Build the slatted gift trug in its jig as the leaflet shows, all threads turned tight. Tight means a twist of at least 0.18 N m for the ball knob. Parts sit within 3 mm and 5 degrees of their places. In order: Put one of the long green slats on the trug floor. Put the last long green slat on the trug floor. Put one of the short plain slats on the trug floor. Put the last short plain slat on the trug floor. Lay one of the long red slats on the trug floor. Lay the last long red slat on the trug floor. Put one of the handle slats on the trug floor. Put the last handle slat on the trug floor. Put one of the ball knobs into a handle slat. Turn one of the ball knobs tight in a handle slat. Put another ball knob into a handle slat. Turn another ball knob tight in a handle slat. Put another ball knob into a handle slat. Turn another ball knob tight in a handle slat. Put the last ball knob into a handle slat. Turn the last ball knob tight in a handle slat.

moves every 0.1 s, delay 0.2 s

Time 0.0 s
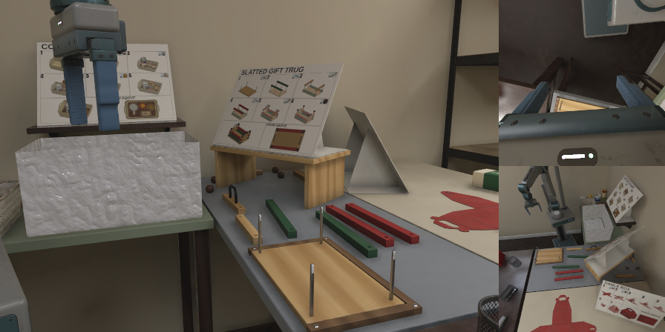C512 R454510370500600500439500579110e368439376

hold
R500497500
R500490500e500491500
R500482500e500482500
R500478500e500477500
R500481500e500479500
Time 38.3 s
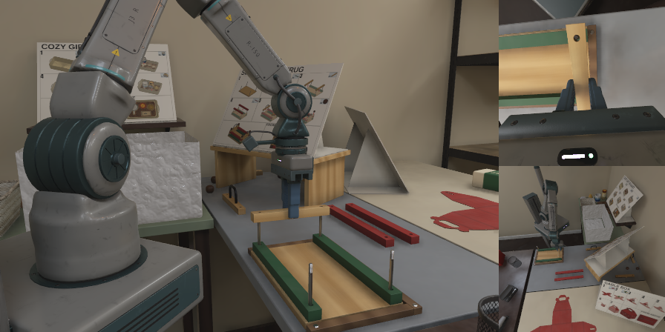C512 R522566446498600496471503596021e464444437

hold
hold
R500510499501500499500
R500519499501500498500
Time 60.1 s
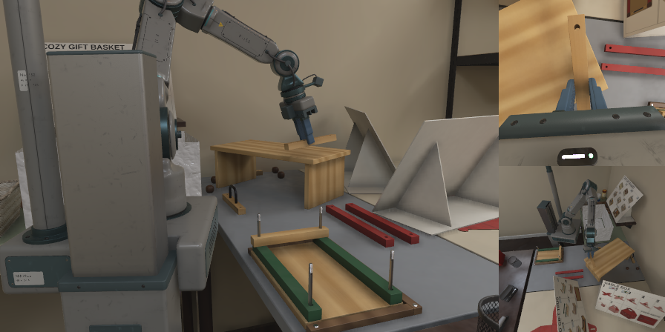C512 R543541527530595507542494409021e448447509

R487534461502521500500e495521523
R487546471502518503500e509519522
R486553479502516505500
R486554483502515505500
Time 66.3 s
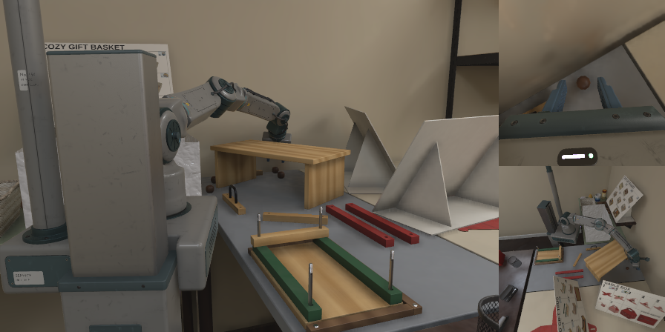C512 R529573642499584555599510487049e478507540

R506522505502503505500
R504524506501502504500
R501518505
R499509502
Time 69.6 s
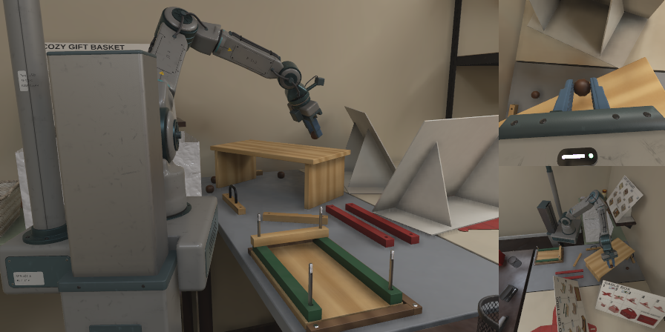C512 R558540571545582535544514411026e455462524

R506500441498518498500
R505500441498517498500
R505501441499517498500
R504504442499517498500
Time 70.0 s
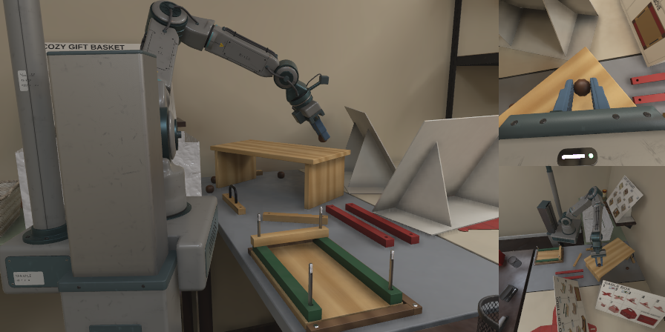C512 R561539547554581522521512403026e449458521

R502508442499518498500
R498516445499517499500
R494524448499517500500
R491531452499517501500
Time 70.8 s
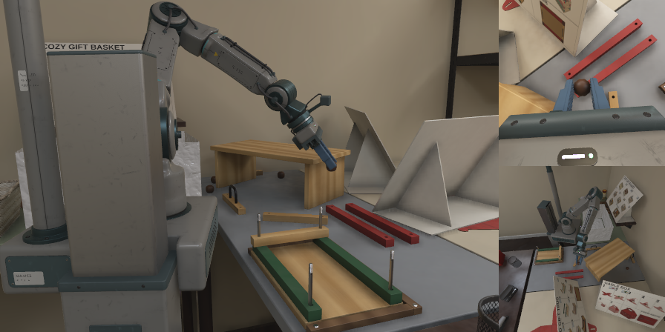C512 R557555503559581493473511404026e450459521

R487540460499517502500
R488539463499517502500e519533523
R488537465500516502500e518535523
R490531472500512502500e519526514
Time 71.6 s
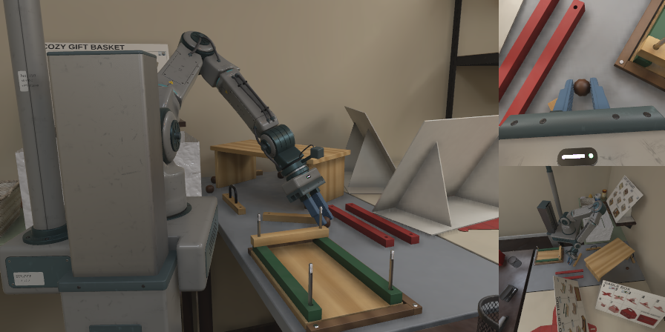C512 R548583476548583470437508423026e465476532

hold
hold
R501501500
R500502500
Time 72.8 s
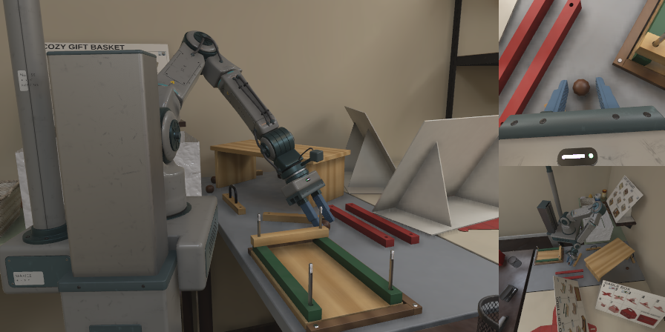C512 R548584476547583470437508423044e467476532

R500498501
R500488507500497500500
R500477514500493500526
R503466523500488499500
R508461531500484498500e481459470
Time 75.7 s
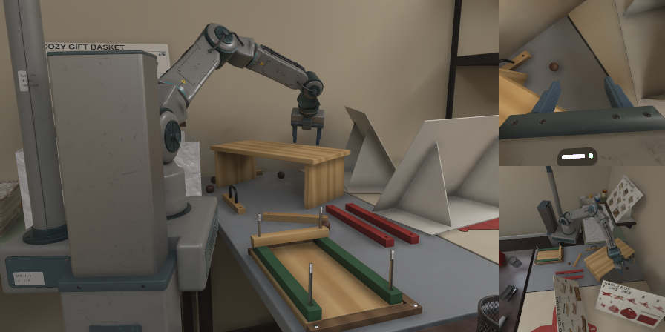C512 R553551601500586550599509485070e481475527

R484531529498476498500
R483533526499477497500
R484532521500480497500
R485527517500483497500
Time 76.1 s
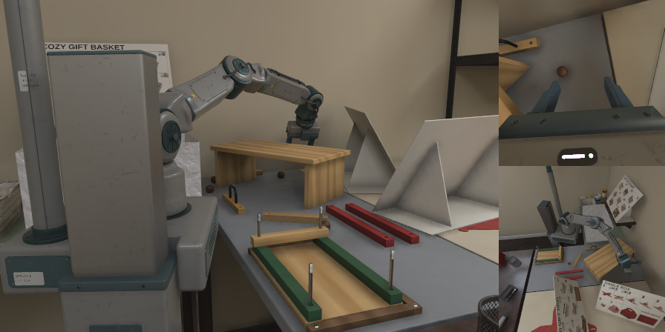C512 R546563615485589543597506522070e491496532

R491516510501490498500
R496506504501496499500
hold
hold
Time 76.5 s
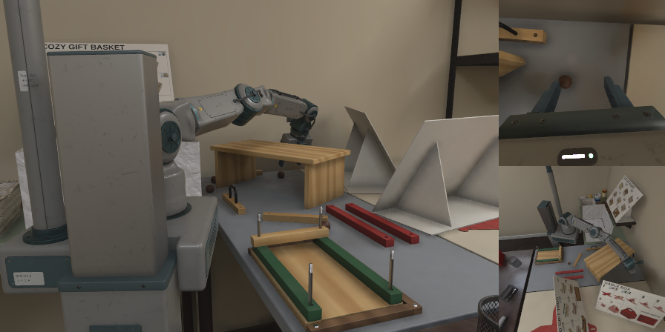C512 R541574622479590538590502544070e497513533

hold
hold
R500501499504494500477
R499502499508488500500
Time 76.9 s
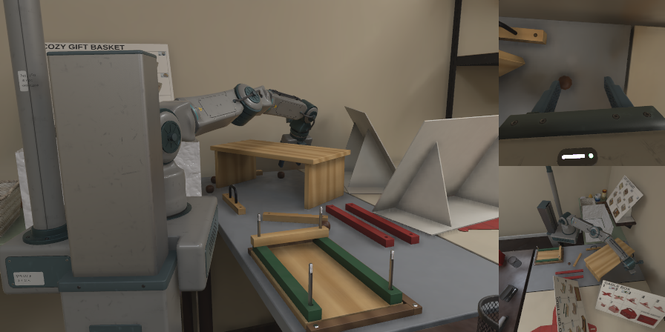C512 R541574623479590538589502545070e497512533

R499503499510486501500
R498503499511486501500
R498503499511486501500
R499502499511486501500
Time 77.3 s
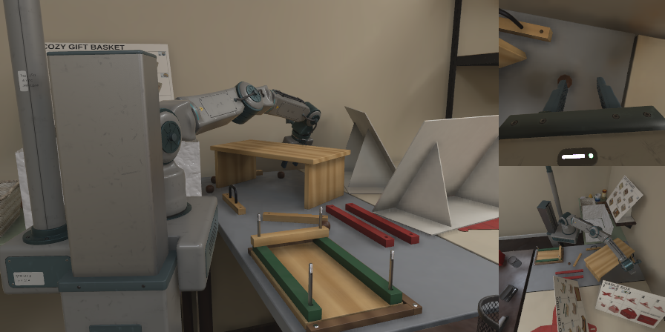C512 R541575622474586543583497556047e498511532

R499502498511486502500
R499503498511486502500
R497504497511486501500
R495504497510486501500
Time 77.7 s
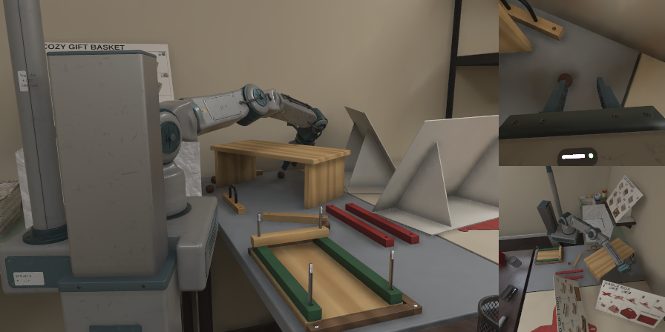C512 R540576622463578550570488570047e503513529

R489506495506486500500
R485510495502488498500
R481511498498492496500
R482510501495496495500
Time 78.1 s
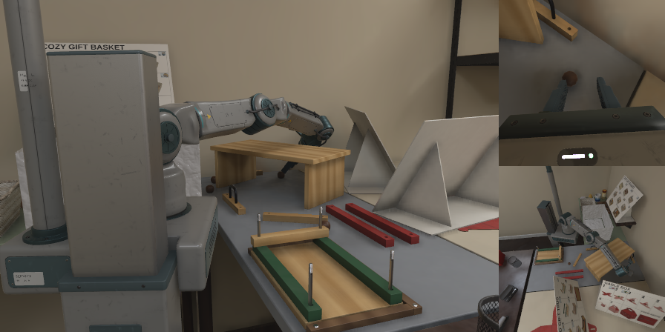C512 R538578620452571552555478581047e507519527

R489506502496498496500
hold
hold
R500499500500500500460
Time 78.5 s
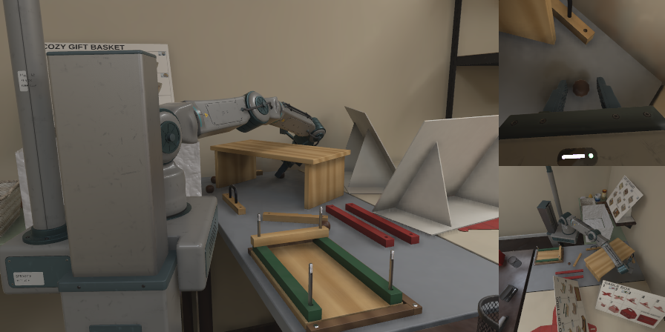C512 R531582621453576545547479586047e502517530

R500499500500500500460
R500500500500500500462
hold
R500501500
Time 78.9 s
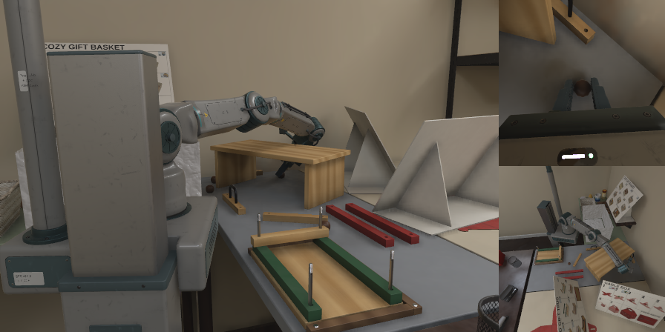C512 R531581621453576545547479586027e502517530

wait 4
R508491503501503500500
R516480506502505500500
R518468504502506501500
R516464498502506501500
R510459493501506502500e494461499
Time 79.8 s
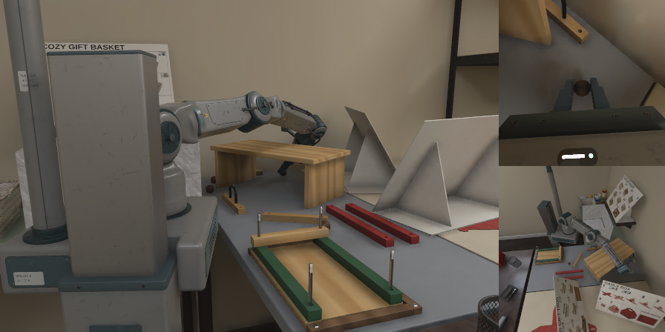C512 R534578622454576547550478584027e504518529

R506457487500505502500
R502455482500504502500
R499455476500503502500
R495455471501504503500
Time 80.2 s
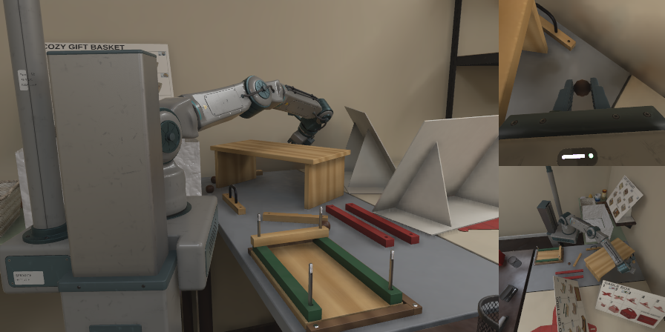C512 R539562619457574552557478579027e503504528

R492458467501504503500
R488467463500504503500
R486478460500503502500
R483488457499503501500e477458480
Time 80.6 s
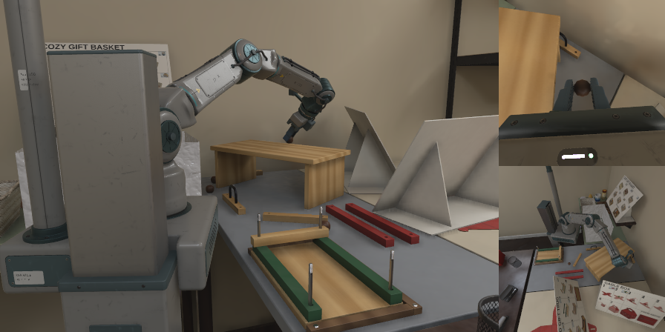C512 R537544608457571556562478575027e496480522

R481494454499503501500e476462479
R479498451499504501500
R479500449499504501500
R479500448498503501500
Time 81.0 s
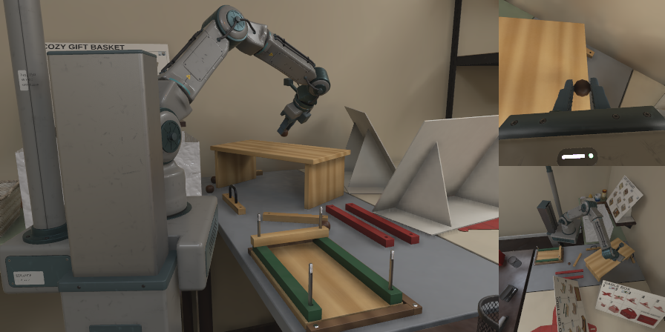C512 R530537591459570558566480572027e486461513

R479501448498503502500
R479501448499503502500
R479502448499504501500
R479503448498504501500
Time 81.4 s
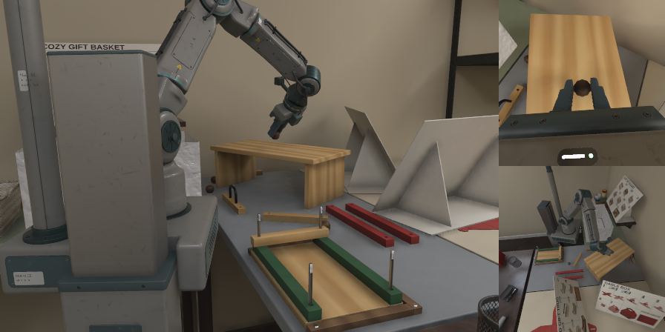C512 R521537570461570560571482568027e479448501

R480507449498504501500
R484517452497504501500
R488528457497504501500
R494540465496504500500
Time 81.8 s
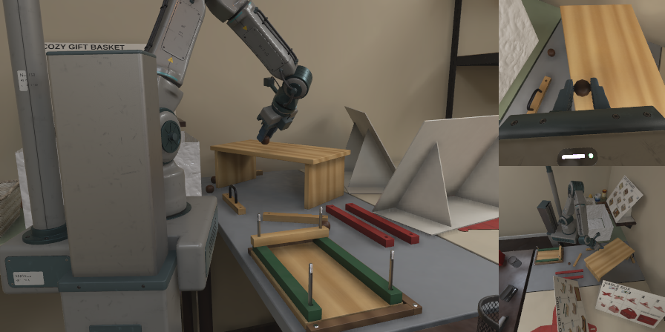C512 R512539548463570561575483564027e473439488

R499548471496505499500e516514520
R502552476495505499500
R503553478495505499500
R504552479496505499500
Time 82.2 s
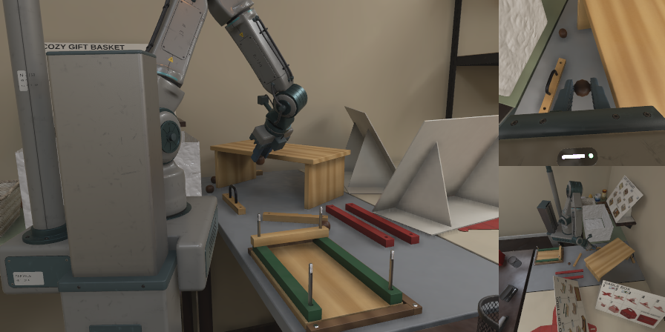C512 R509553533467572561579486559027e477440489

R504548480496505499500
R503539485497504499500
R501529489498503499500
R501515494
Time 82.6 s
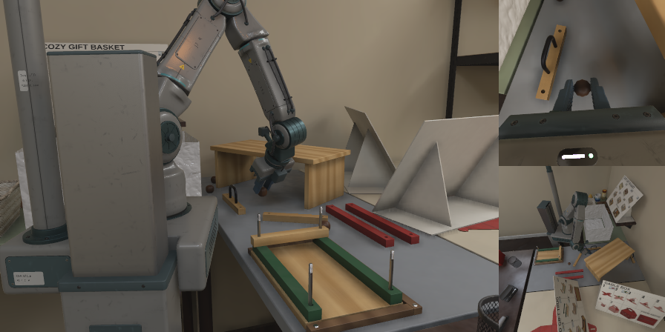C512 R510575525472576558583489554027e489451500

R501505498
hold
hold
R500500500500500500500
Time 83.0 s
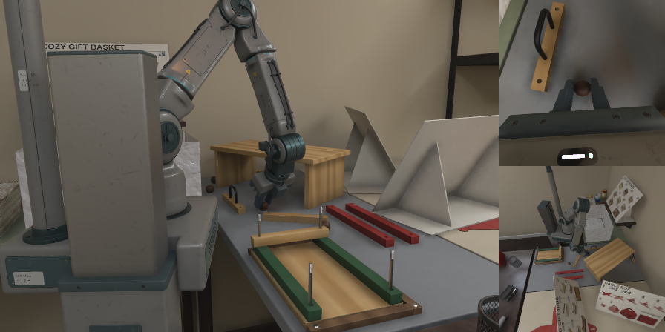C512 R510582522474577558585489552027e494457503

hold
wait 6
R500500500500500500518
hold
hold
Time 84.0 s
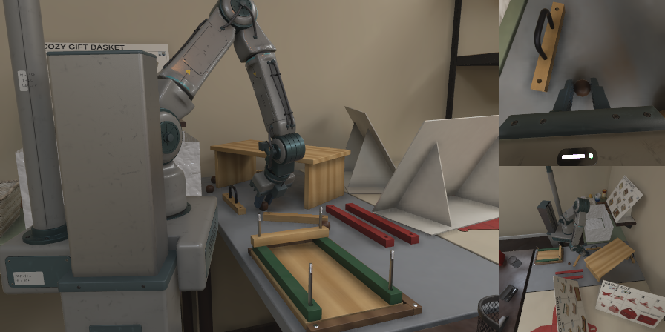C512 R510582522474577558585489552027e494457503

hold
R499497503
R494490511498498498500
R487482521496496496497
R481473529495494495500
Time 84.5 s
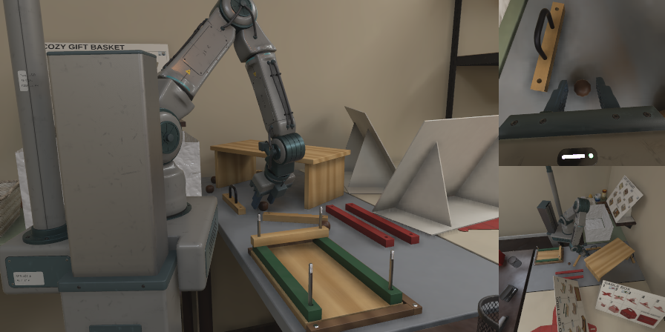C512 R510582522474577558585489552045e493457503

R478469534495493495500
R476469534495493495500
R474471533495493495500
R470472533495492494500
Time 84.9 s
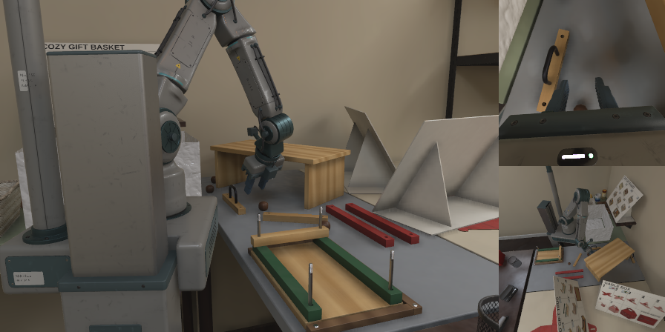C512 R504572533475582551580488559042e478446500

R468471534495492494500
R466471535495492494500
R465472535495492494500
R465473536494491494500
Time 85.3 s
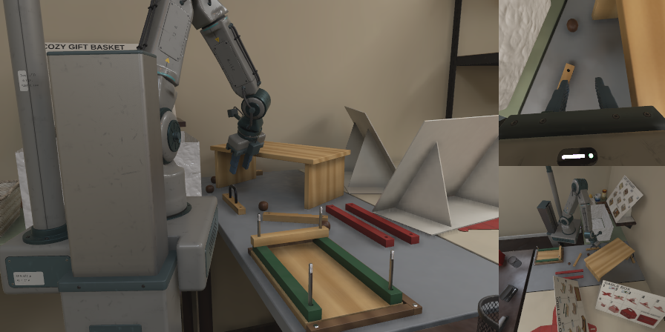C512 R491560547477588542572486568042e462438493

R467474538494491494500
R469478541494492495500
R472484544493492495500
R474491548492492495500
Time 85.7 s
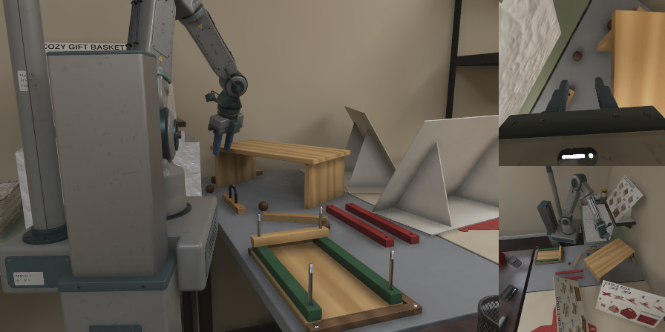C512 R477549562480593531561487578042e451436490

R477497550491492495500
R480507549490492495500
R484517546489492495500
R492531541487493494500
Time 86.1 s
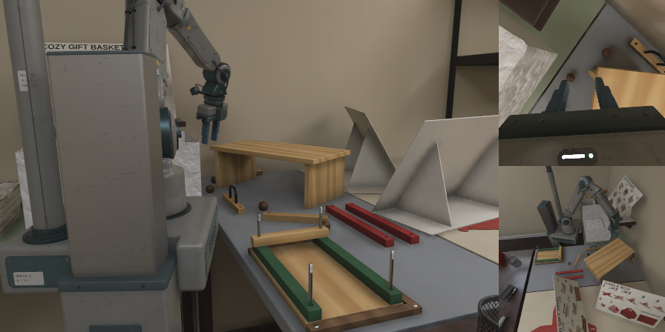C512 R467544581484597518551492586042e442443502

R501540535486493493500
R509546528485493492500
R512546523487492491500
R510541516490490490500
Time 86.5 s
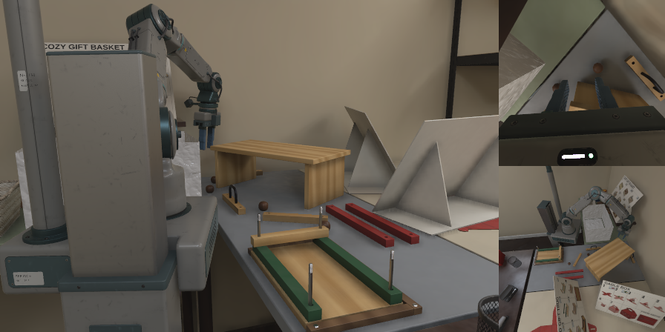C512 R463555598491600498541505591042e438463524

R506532511494490490500
R503518505497493494500
hold
hold
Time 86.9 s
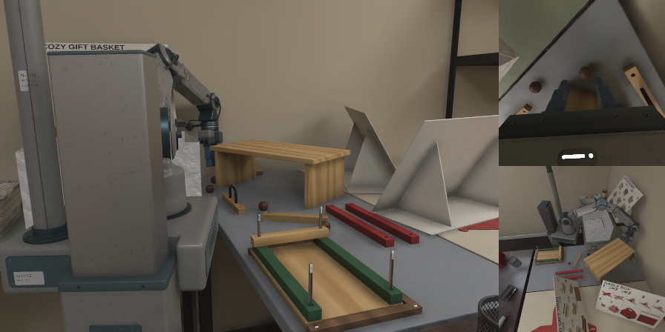C512 R467572605506598482531515594042e438485537

hold
hold
R500502500
R501511498498501501500
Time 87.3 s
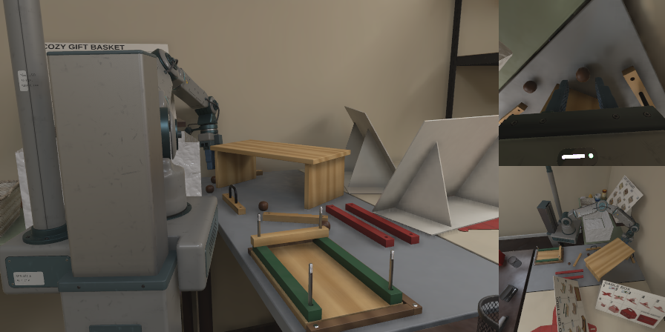C512 R468574606508598481529516595042e438487538

R502521496496501502500
R504526495496501502500
R504523496
R503513497
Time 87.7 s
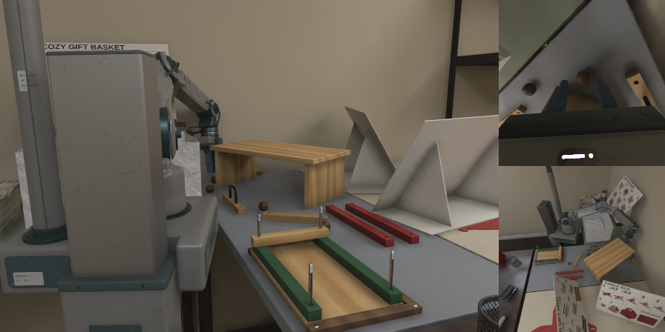C512 R468578605507597479529519594042e439490539

hold
R500500500500500500500
R500500500500500500460
R500500500500500500460
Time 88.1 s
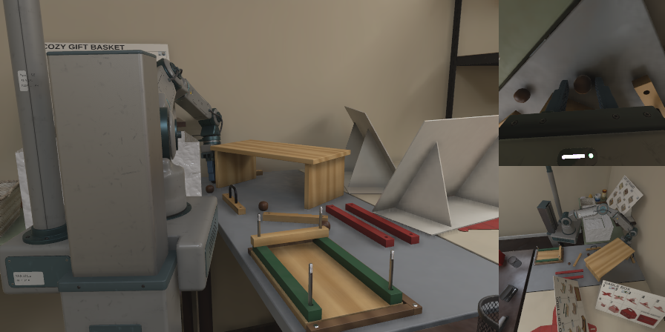C512 R469584604506597477529521593042e440493541

R500500500500500500460
R500500500500500500490
R500500500500500500490
R500500500500500500490
hold
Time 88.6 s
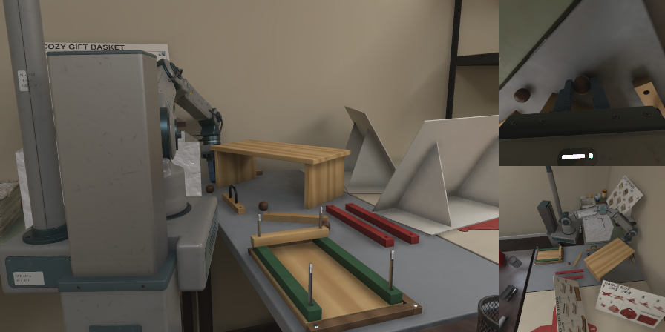C512 R469584604506597477529521593027e440493541

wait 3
R494488498499502503500e498496499
R488476496498503506500
R486468495497504507500
R487467492497506508500
R486463487497508510500
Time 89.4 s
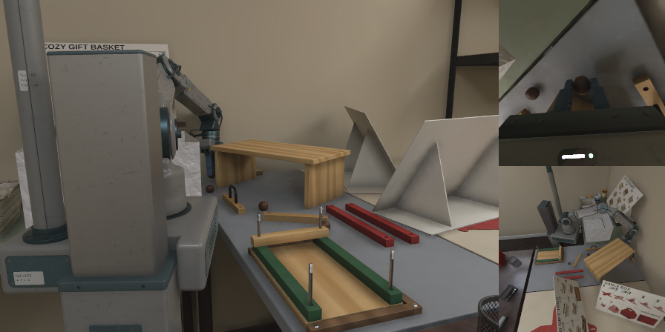C512 R466578603500597475531524592027e439491540

R485459479497510511500
R485456472497512511500
R487457467497513509500
R493465461497514506500
